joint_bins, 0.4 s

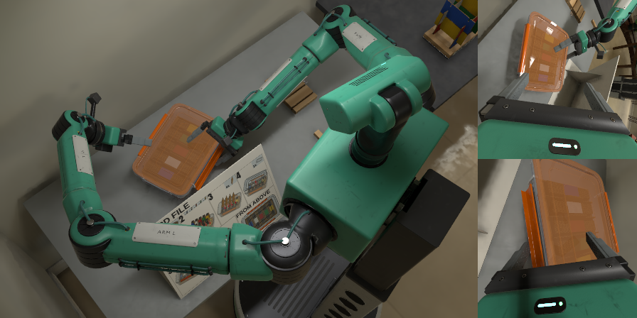R joints 53 35 -100 104 18 -32 -6, 504 -9 80, 39 58 -72, 83 11 55, 110. L joints 83 34 -105 69 -43 76 129, 626 151 263, -41 -57 -72, -82 -11 56, 110. Torso joints 801. Base. Camera -10 584 1749, 22 -35 -91, -80 -60 3

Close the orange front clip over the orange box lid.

133 132 129 140 132 121 128 255 128 128 128 128 128 128 128 254 128 128 128 128
